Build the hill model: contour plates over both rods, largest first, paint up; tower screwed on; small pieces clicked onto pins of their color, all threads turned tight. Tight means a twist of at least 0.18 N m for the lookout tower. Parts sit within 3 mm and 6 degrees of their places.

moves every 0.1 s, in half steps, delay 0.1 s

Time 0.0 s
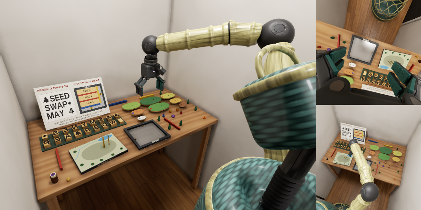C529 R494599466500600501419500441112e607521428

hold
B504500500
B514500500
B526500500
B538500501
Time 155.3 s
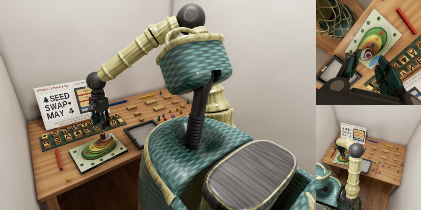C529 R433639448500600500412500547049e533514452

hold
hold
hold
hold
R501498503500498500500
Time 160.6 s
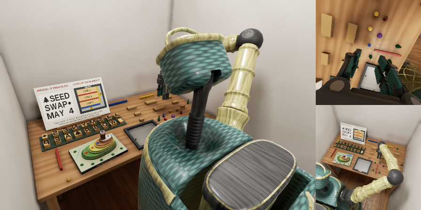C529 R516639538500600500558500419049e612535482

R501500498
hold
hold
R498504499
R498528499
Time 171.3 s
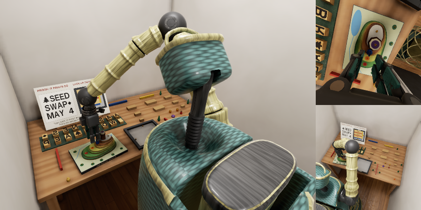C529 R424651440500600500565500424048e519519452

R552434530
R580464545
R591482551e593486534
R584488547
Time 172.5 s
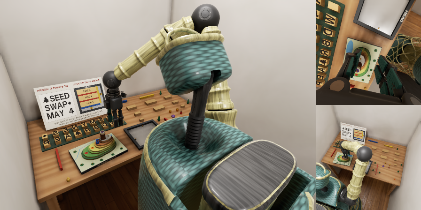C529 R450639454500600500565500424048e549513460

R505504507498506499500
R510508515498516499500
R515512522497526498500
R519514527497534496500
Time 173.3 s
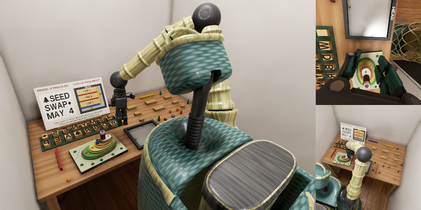C529 R457644465503600495528494404048e550512458

R550520563498572495500
R556520568498578495500
R563518572498584495500
R571514577498588495500
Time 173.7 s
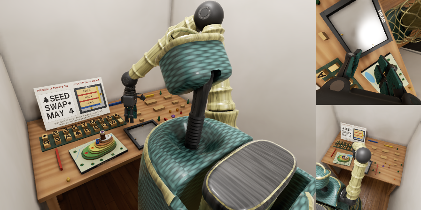C529 R471649481502600490465491407048e552510455

R577510580500592496500
R580506582500596496500
R588502584502600497500
R594500585502602497500
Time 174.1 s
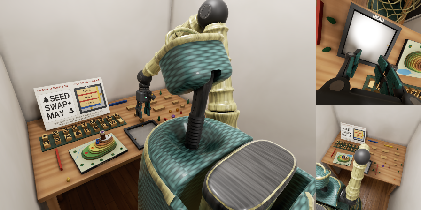C529 R489651500496599490412492454048e554507450

R602494580502600497500
R609492575503598495500
R619492565502596492500e491490474
R626494553500590491500
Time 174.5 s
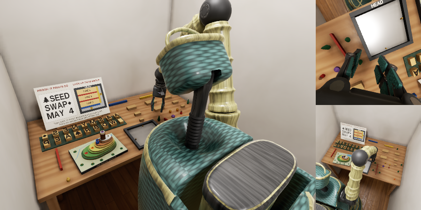C529 R512650516493600495404494527048e555505445

R629494541499584490500
R624490529497580489500
R617486520498574487500e476498482
R611484515499570490500
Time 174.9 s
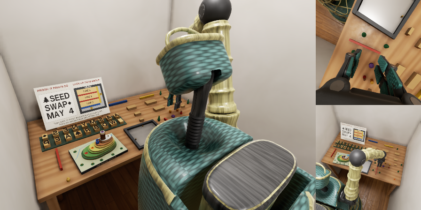C529 R539647523496600496436500577048e552504442

R605482509500566491500
R594480505501560494500
R581478500501554494500
R572480499501548494500e483498490
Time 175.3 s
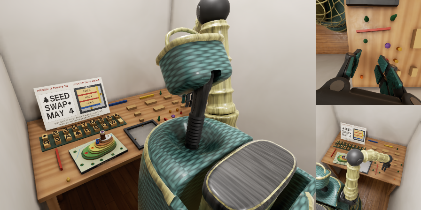C529 R560643525498600498478501598048e549504439

R561482498500540496500
R549484498502532497500
R539486497502526497500
R527490497501518498500
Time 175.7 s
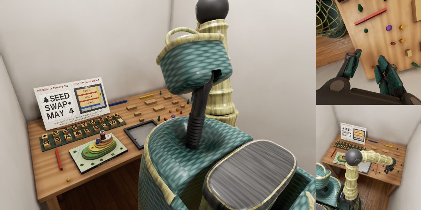C529 R572640525499600500504500600048e547503437

R514494499501510498500
R507498499
hold
R498500499500500500500
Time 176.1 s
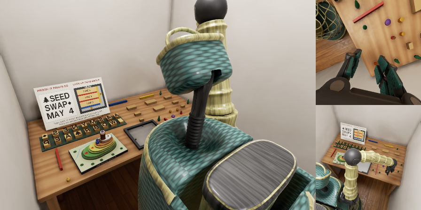C529 R574639524500600500509500600048e547503437

hold
R502500501
R517512510
R542530524
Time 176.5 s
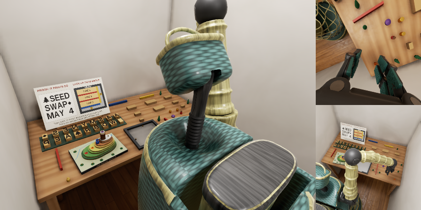C529 R575640525500600500509500600048e548504439

R566550537
R581562543
R583566544
R578568542
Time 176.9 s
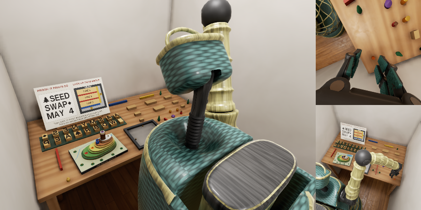C529 R592652534499600499509501600048e560509456

R557562532
R535552520
R515534506
R503518499
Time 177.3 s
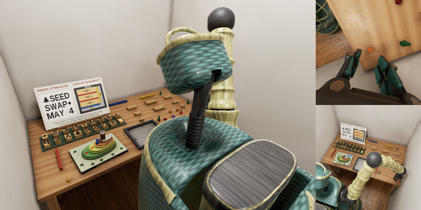C529 R601664539499600500509501600048e568516468

R498508499
R498504499
hold
hold
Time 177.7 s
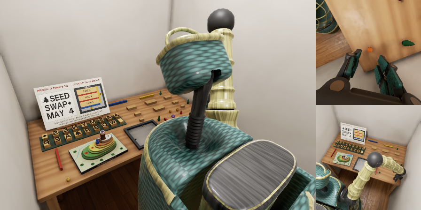C529 R601665539500600500509500600048e568516469

hold
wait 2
R498530499500502500479e510514519
R496558500e515526538
R497562501498502499500e512528539
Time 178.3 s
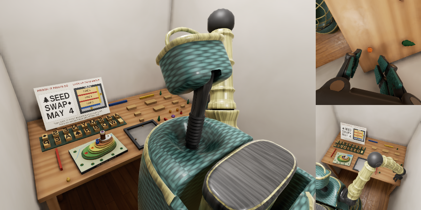C529 R600669539500600500510500600036e570519473

R500542500
R498520496
hold
hold
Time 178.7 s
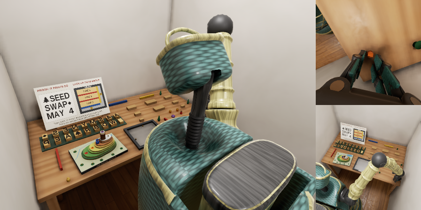C529 R600678539500600499511501599027e571522477

R500498500502500501473
hold
hold
hold
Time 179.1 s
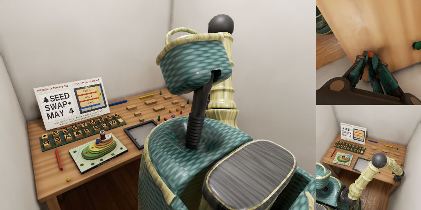C529 R600677539500600500511500599012e572522476

R500496500
R500482500
R500464500
R498452499
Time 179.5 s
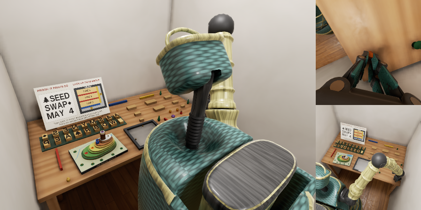C529 R600675540500600500511500599012e571520474

R498454499
R500472500
hold
hold
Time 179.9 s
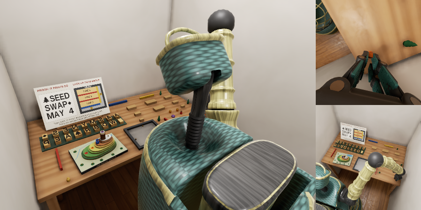C529 R600667539500600500511500599012e569517470

hold
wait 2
R498498499
hold
hold
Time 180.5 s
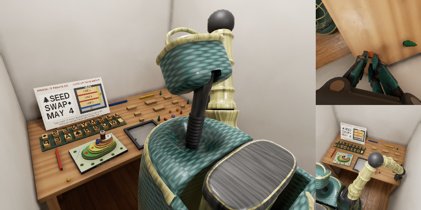C529 R600667539500600500511500599012e569517470

hold
R478476485
R453448473
R432422462
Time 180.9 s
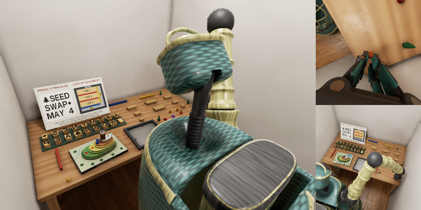C529 R595663537500600500511500599012e564514464

R423414454
R418414454
R423424457
R437440465497500501500
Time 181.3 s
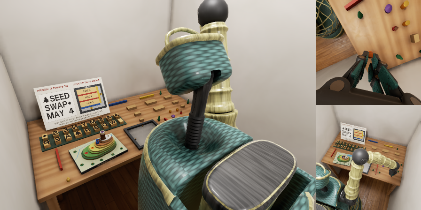C529 R579645527500600501511499599012e549505444

R453456473
R475478488
R493494496
Re511498501
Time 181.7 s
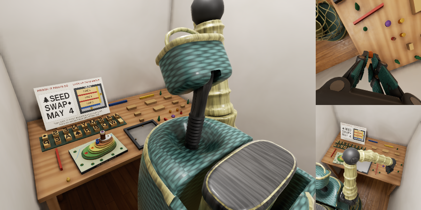C529 R572639523500600500511500599012e544504436

hold
hold
hold
R497500501500498500500
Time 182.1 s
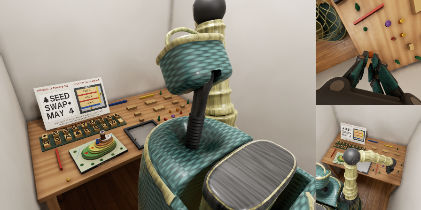C529 R572639524500600500511500599012e545503436

R490502501500494500500
R481504501500486500500
R471508502500478500500
R464512503500472500500
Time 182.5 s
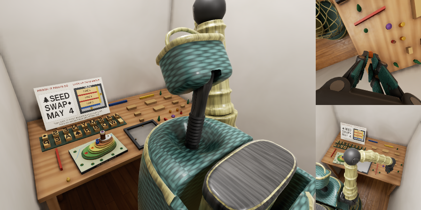C529 R568640524500600499501501600012e546503437

R454514504500464500500
R442514502502458501500e521498503
R433514501502450501500e523496504
R424514501502442501500e521498507
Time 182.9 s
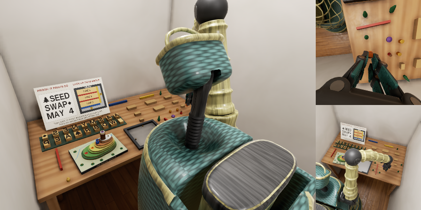C529 R557643525501600500469500595012e548503437

R413514499499438502500e519500511
R403512496499432502500e520502514
R397508492499426502500e520502514
R389504485501422503500e519502515
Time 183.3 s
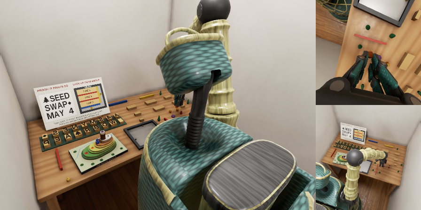C529 R536646524501600500427501568012e551504440

R382504477501418503500e518502517
R379504466499414502500e515504518
R378506456499410502500e513506521
R380508444499408502500e511508522
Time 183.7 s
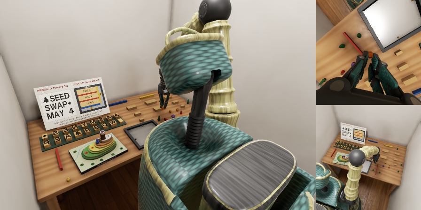C529 R513647518501600500402501519012e552504442

R384512430499406502500e510508524
R390514417499406502500e506510526
R396512411499406502500e505510528
R402508410498406503500e505514532
